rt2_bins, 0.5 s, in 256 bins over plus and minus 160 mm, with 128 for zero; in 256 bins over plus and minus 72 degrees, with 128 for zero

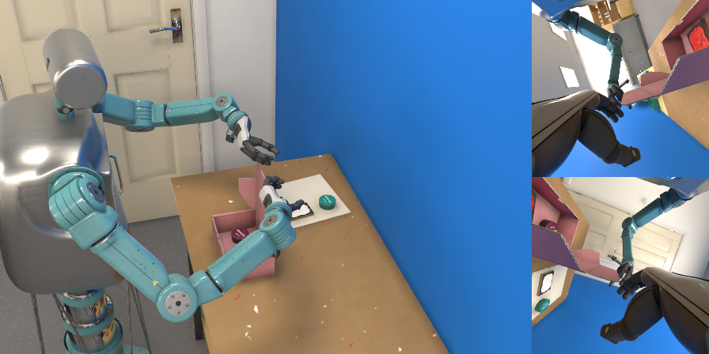R 574 -95 1070, 75 56 -35, -51 83 24, 62, tips 15 9 124, 21 85 125, 5 85 125. L 575 87 1070, 75 -56 -35, 51 83 -24, 62, tips 15 -8 124, 21 -86 125, 4 -85 125. Base. Camera 146 -1442 2183, 21 77 -60, 97 -26 0

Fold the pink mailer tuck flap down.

0 114 128 121 128 123 128 92 128 128 128 128 128 128 128 128 128 115 128 121 128 122 128 89 128 128 128 128 128 128 128 128 128 128 128 128
